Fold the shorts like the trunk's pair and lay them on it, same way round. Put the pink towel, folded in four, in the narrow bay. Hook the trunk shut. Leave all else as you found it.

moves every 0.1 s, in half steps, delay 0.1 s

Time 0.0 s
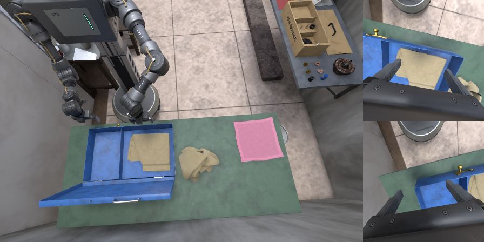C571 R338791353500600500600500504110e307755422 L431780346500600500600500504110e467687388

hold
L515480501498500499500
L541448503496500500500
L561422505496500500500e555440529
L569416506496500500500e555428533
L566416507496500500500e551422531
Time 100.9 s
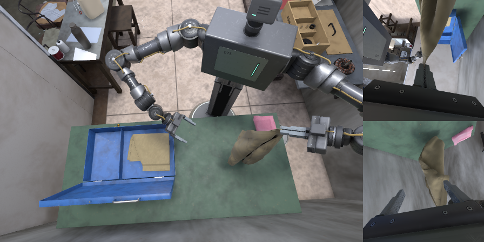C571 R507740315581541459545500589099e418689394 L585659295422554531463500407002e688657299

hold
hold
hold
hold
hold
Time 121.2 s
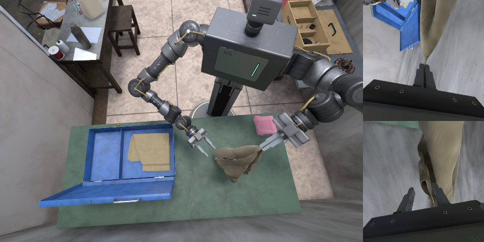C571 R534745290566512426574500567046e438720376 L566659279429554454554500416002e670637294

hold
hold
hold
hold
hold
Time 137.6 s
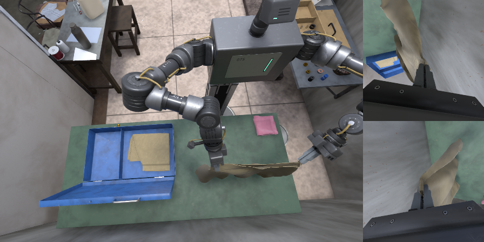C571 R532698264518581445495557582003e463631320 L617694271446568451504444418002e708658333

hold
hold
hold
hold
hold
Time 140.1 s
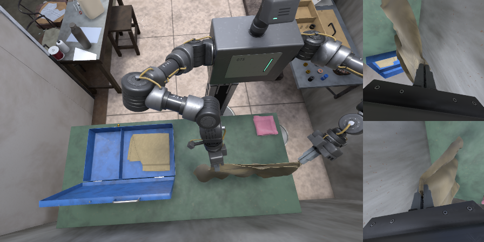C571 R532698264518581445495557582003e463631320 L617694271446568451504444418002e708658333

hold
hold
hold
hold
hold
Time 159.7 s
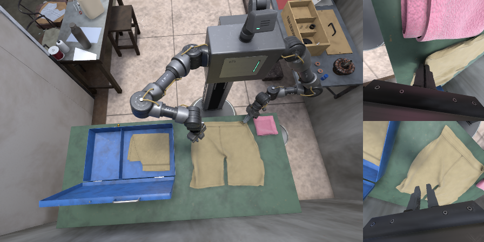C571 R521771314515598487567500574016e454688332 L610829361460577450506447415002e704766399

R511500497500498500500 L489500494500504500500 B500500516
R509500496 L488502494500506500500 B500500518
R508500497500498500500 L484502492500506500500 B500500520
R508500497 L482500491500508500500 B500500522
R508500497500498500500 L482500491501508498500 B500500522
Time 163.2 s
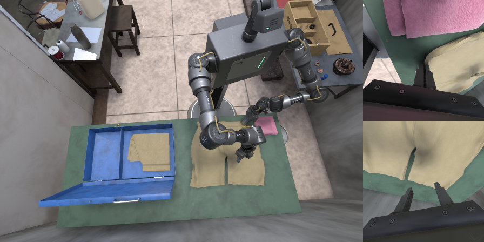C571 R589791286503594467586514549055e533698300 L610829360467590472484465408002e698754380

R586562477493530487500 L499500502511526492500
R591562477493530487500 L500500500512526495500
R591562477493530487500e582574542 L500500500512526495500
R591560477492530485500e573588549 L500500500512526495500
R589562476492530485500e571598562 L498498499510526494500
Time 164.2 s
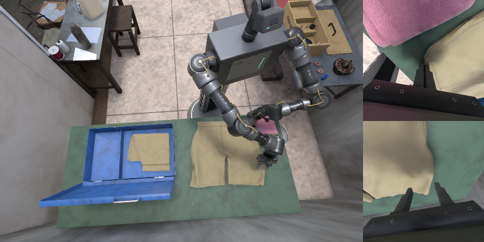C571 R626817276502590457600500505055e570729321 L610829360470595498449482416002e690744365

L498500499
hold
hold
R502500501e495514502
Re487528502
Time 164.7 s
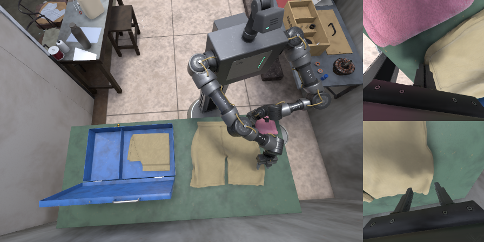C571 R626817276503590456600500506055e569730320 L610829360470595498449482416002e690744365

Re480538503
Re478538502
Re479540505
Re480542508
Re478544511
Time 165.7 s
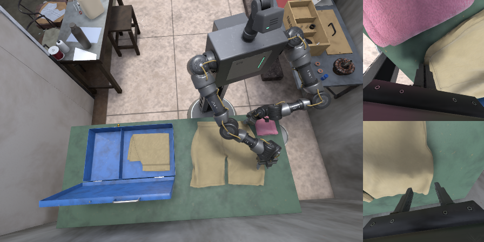C571 R626817276503590457600500506055e560748324 L610829360470595498449482416002e690744365

Re485542524
Re487538525
Re489536526
R503506499498500499492e498526521
R511528492e511506513
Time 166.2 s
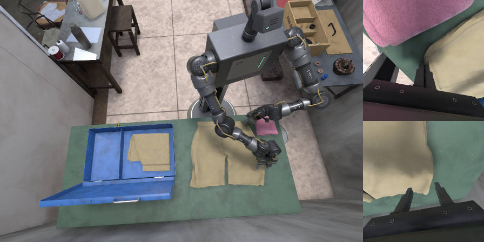C571 R626817276503590457600500506055e557758330 L610829360470595498449482416002e690744365

R516550486
R523562482
R522558484
R512540490
R504526497
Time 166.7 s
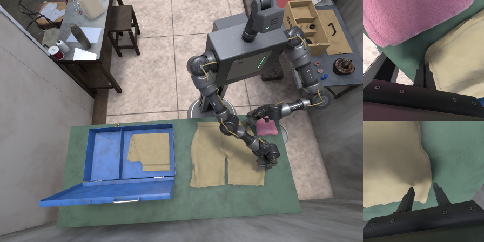C571 R630828273503590457600500506047e565755333 L610829360470595498449482416002e690744365

R500520500500500500500
R502518501
hold
hold
R499506502 L500500500
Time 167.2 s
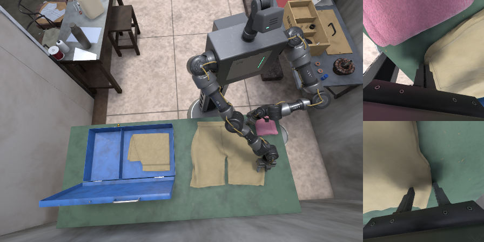C571 R630832272502590456600500505047e571752335 L610829361470595498449482416002e690744365

hold
hold
R491506500501500498460
R480506499500500500490
R473506500500500500490
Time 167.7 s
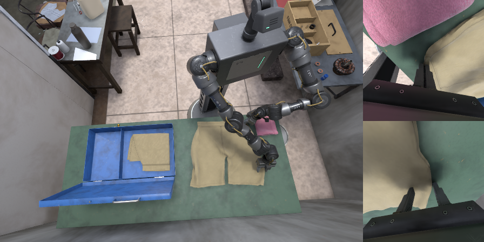C571 R630833272502590456600500506042e569753335 L610829361470595498449482416002e690744365

R473506500501500498490
R480506499501500498490
R491506500502500501491
R496506500502500501492
R500506500500500500495
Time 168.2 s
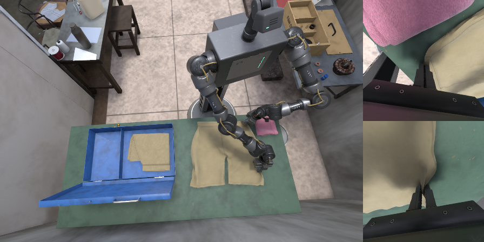C571 R625833272502590456600500506007e562758333 L610829361470595498449482416002e690744365

hold
hold
hold
hold
hold
R493484501502498501500 L498486499498506499500
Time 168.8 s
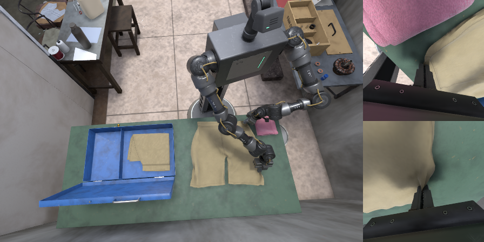C571 R626833272503590456600500506003e562758333 L610829361470595498449482416002e690744365

R488464501 L494472499498512499500
R485446499501496503500 L492464498496514500500
R484444501501496503500 L491464500496514500500
R486444502499496502500e476504490 L493464501496514500500
R486444502499496502500 L493466501496514498500
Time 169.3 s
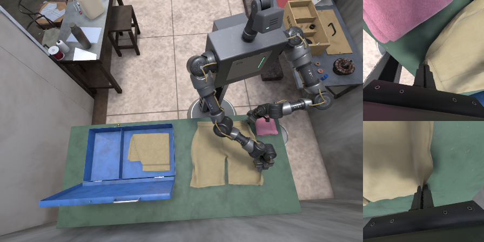C571 R623822272503590457600501509003e556760331 L608821360470595498441480422002e689740362

R478444500499492502500 L488466498496516500500
R469446500501490503500 L479466498496518500500
R464446499501488503500 L474466498496518500500e473470470
R464446499499486502500 L473466500494518499500
R464448499499486502500 L475468500494518499500
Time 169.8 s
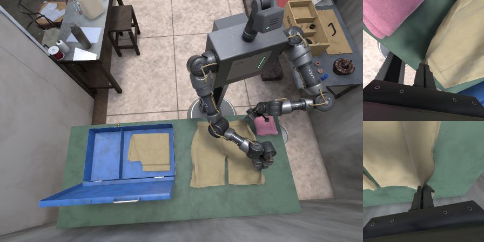C571 R615807272505590457598503518003e548765332 L603812360470595498429477433002e684732355

R468450501499488502500 L478470500496518500500
R479466501 L485480499
R491486500
L500498500
hold
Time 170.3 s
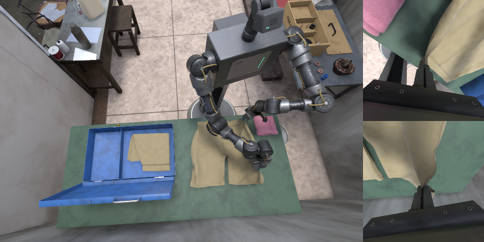C571 R611800272507590457597503523003e548768335 L600808360470595499424475439002e680729352

hold
hold
hold
hold
B500500492
B500500479
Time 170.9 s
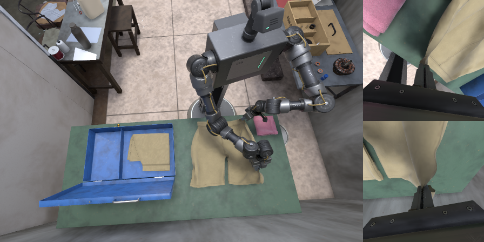C571 R611800272507590457597503523003e548768335 L600808360470595499424475439002e680729352

L497500501498502499500 B500500463
R494500499 L496500500 B500500450
B500500440
B500500434
B500500430
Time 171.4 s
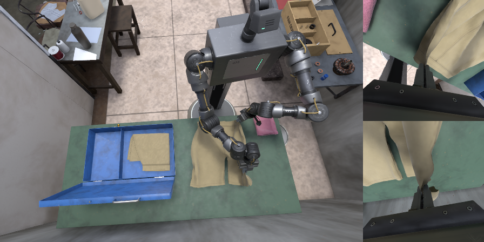C571 R587801268501590456600503508003e534768340 L589808357470595503416475452002e667729337

R499498502 B500500429
B500500432
B500500438
B500500447
R503498499 B500500460
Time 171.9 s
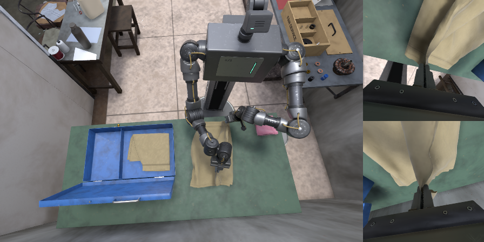C571 R541800271489590458598503481003e509768356 L568808355472596511406475477002e635729314

B500500475
R505498498 B500500489
R505500498
R504500500
hold
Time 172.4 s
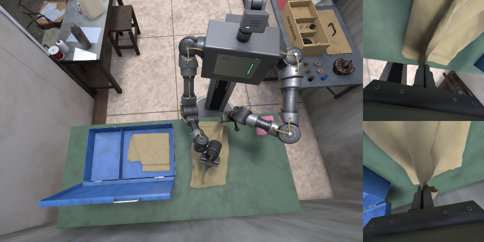C571 R531800274486590459597503474003e506768358 L564808356473596512405475483002e630729311

hold
hold
hold
hold
hold
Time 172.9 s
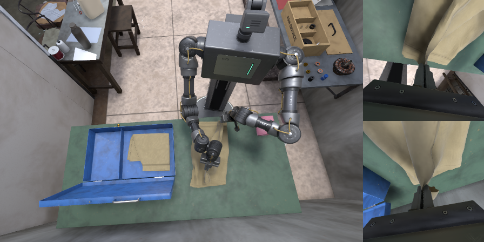C571 R532800274486590459597503474003e506768358 L564808356473596512405475483002e630729311

hold
hold
hold
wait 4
R488516496500494491500 L486496502496500500500
R477532492499488481500 L471494503490500502500
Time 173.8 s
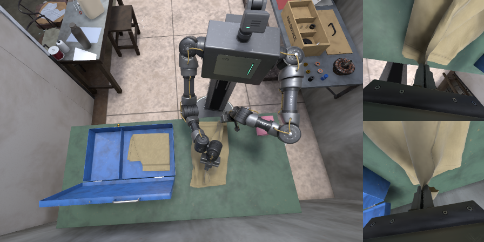C571 R532801273486590458597503475003e506768358 L564808356473596512405475483002e630729311

R467542490499484477500 L460492504487500500500
R465540489497482476500 L459492506487498500500
R467540490497484476500 L461490507487498500500
R471542491499484477500 L463492506487500500500
R477540492499486481500 L464498504491500500500
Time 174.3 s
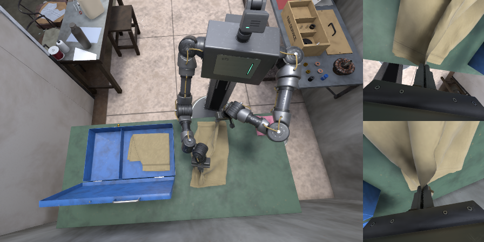C571 R524811271510590457598484488003e498770362 L554806357473596502405473485002e616727312

R480540492498490486500 L465506502
R481542493498492487500 L467512503
R483544493497492489500 L467512503
R483544493498492490500 L467512503
R485540494498492490500 L470510502
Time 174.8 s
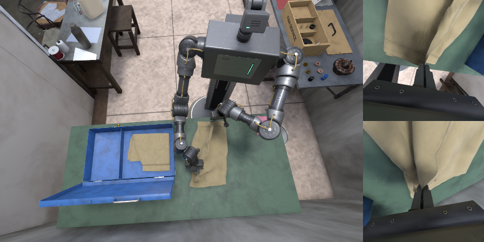C571 R519823269525587458596471498003e490770363 L545808357473596499405473486002e605728315

R490524497 L480506503
R496510500 L493502501
R500502500 L500500500
hold
hold
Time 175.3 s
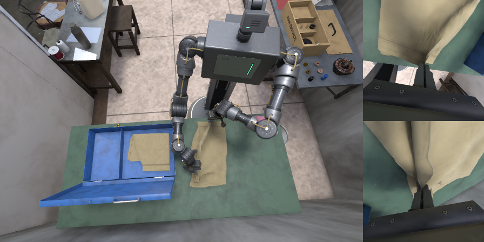C571 R517826268528586458595469500003e489769362 L542809358473596499405473486002e603729316

hold
hold
hold
R500500500500500500519
hold
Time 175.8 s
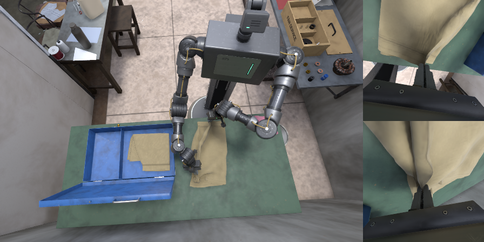C571 R517826268528586458595469500003e489769362 L542809358473596499405473486002e603729316

hold
hold
hold
hold
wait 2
Re488492494
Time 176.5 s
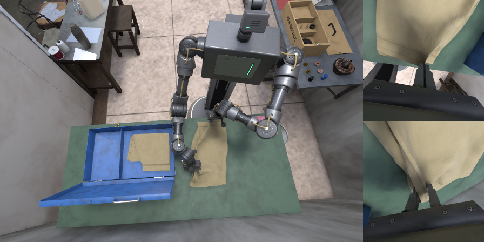C571 R517826268528586458595469500022e489769362 L542809358473596499405473486002e603729316

R503498499e472480488
Re462472482
Re462470482
Re464470483
Re466468482
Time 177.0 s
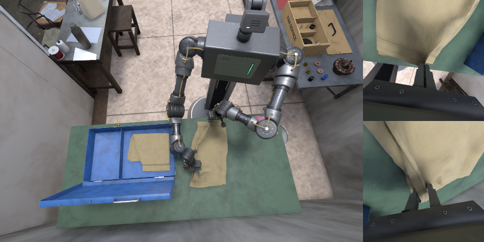C571 R518826268528586458595469500022e483765360 L542809358473596499405473486002e603729316

Re469466482
Re472464481
Re474464480
R499500502500498500500e476464481
Re479462480
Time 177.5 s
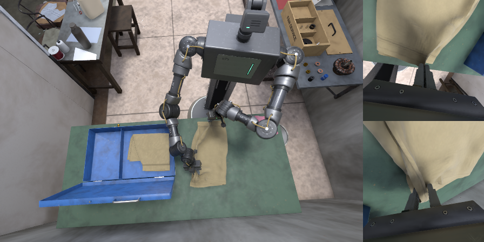C571 R517826268528586458595469500022e475756355 L542809358473596499405473486002e603729316

Re482462479
Re484460478
Re488462480
Re490460479
R502500501e493458478
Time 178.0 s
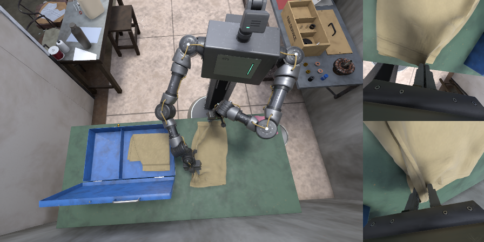C571 R517826268529586458595469501022e471747350 L542809358473596499405473486002e603729316

Re496458478
Re499458479
R497500501e501460480
R485498499500500504500
R473496500501500512500
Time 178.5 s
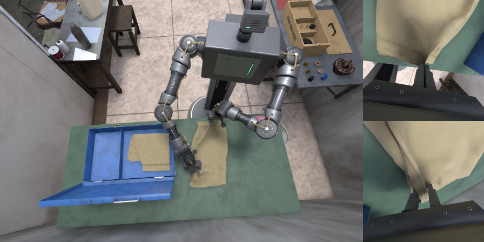C571 R517826268529586458595469501022e470736345 L542809358473596499405473486002e603729316

R465494498500500513500
R466490500499500515500
R477464506502496517500
R489436512504494518500
R495418513504492518500e487432482
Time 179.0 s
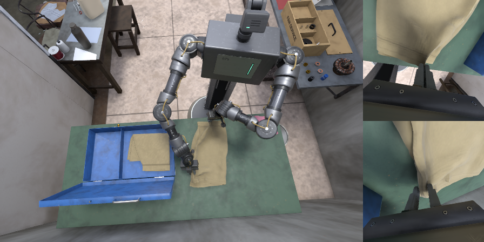C571 R510823269519589458598480501022e468731344 L542809358473596499405473486002e603729316

R496418521506490519500e491430482
R499420538509484518500e489428486
R501424555510478519500
R500424565512472520500
R499424567514472521500
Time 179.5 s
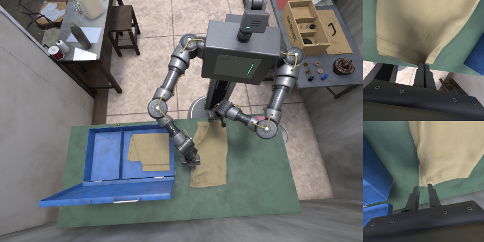C571 R510803276509593465599495512022e464714341 L542809358473596499405473486002e603729316

R501424568515472519500
R502430562513474518500
R499456540508482511500
hold
R500500504
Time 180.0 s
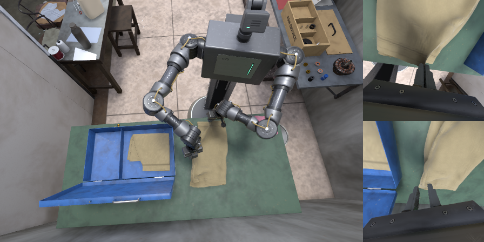C571 R510787290502597474594507533022e461700341 L543809358473596499405473486002e603729316

R500500500502500501500
hold
hold
R502500501
B500500499
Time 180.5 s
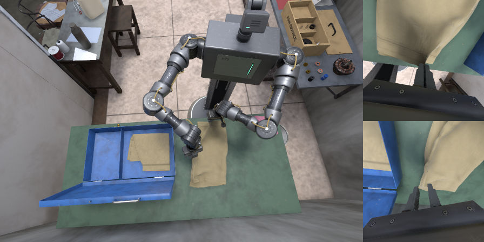C571 R509787291501597475594507534022e462700341 L542809358473596499405473486002e603729316

R497500501500502500500 L503500499 B500500496
R492500503 L504500497500498500500 B500500492
R487500507500502500500 L505500498 B500500489
R485500508500504500500 L507500499500496500500 B500500486
R485500508 L511500497500496500500 B500500484
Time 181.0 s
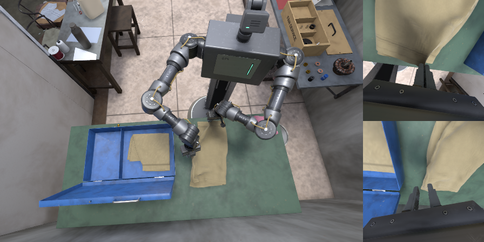C571 R504787293500597475595508530022e457700345 L541809358473596499405473487002e601729315

R487500507 L513500493500496500500 B500500482
R490500506500502500500e491494504 L515500492500494500500 B500500480
R493500505e492494503 L519498494500492500500 B500500479
R493498505e494496503 L522498493500492500500 B500500478
Re495500502 L522500491500492500500 B500500478
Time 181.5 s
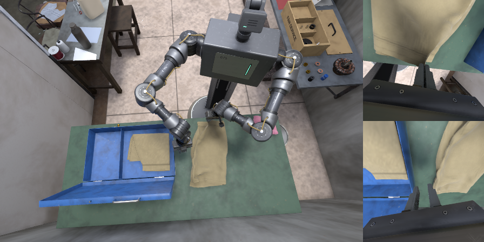C571 R493787300498597476597507522022e451699354 L540809359473596500404473488002e596729313

R496498503500502500500 L522500489500492500500 B500500478
L523500490500492500500 B500500479
R500500500500500500500 L523500490500490500500 B500500480
R504500497 L522500491500490500500 B500500481
R506500497 L521500490498492499500 B500500483
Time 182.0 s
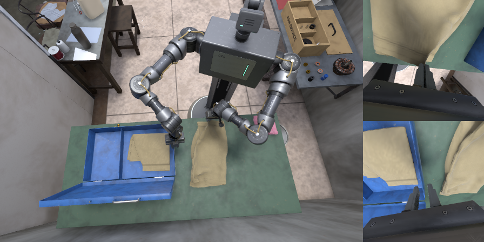C571 R482787307496597476599507513022e444699364 L540809359473596500404473489002e591729309

R509500496500498500500 L521500490498494499500 B500500486
R510500494 L520500492500494500500 B500500489
R511500492500498500500 L517500493500494500500 B500500491
R512500490500496500500 L513500493500494500500 B500500494
R512500490 L509498496
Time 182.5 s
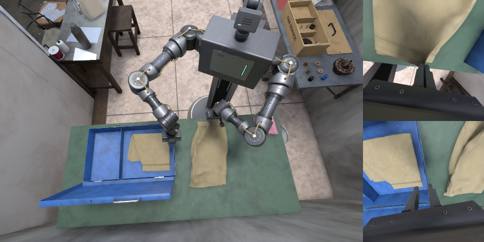C571 R478787311495597476599507509022e443700370 L541809358473596499405473488002e588729306

R512500490500496500500 L508498497500498500500
R511498492 L508500497499498502500
R507498495
hold
R503500499 Le494492499
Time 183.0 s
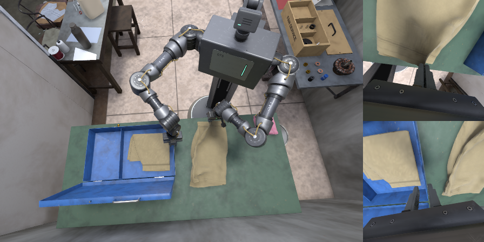C571 R480787309496597476599507511022e445700368 L543809358472596498405472486002e589729306

hold
R500500500
hold
hold
L490510502500502496500e478486507
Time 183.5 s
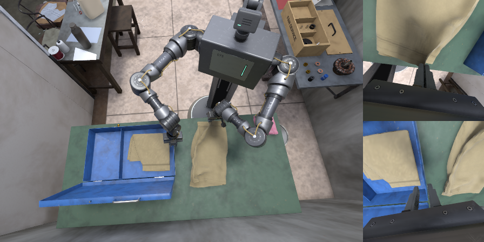C571 R480787309496597476599507511022e445700368 L543809358472596498405472486002e588728306

L478518502500504491500e462478512
L470522502500504487500e454484519
L469524504500504487500
L470524505499506488500
L473524504499506488500
